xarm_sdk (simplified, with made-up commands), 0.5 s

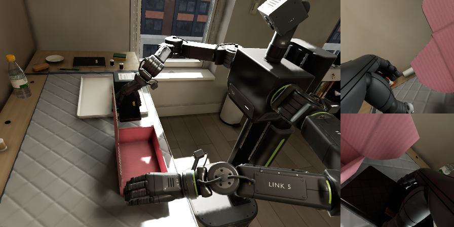R 584 -127 121, 0 0 -100, 100 0 0, 81, tips 13 -9 103, 18 89 104, 3 89 106, -11 89 102, -24 83 89. L 611 326 188, 49 -29 -82, -86 0 -51, 53, tips 12 -6 105, 18 -72 105, 3 -72 105, -10 -73 102, -23 -74 92. Base. Camera 672 596 644, -29 -74 -60, -95 27 13
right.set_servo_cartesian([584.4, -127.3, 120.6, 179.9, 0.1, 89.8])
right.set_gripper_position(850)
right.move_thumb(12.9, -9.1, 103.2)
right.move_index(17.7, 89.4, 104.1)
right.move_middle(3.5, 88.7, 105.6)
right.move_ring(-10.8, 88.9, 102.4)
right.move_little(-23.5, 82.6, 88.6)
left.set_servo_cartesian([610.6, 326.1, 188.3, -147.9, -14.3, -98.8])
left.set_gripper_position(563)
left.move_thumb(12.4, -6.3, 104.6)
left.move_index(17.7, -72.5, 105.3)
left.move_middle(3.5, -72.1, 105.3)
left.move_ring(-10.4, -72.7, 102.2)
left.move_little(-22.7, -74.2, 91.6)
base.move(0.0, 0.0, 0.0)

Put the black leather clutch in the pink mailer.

right.set_servo_cartesian([577.7, 20.0, 121.6, 180.2, 0.0, 89.9])
right.set_gripper_position(775)
right.move_thumb(10.6, -2.5, 104.2)
right.move_index(16.6, 83.6, 106.0)
right.move_middle(4.5, 81.5, 105.6)
right.move_ring(-9.9, 84.0, 103.4)
right.move_little(-23.5, 82.4, 88.7)
left.set_servo_cartesian([610.6, 326.6, 188.1, -147.9, -14.3, -98.8])
left.move_thumb(12.9, -6.8, 104.7)
left.move_index(17.7, -72.6, 105.3)
left.move_middle(3.4, -72.0, 105.3)
left.move_ring(-10.4, -72.5, 102.2)
base.move(-0.1, -0.1, 0.0)
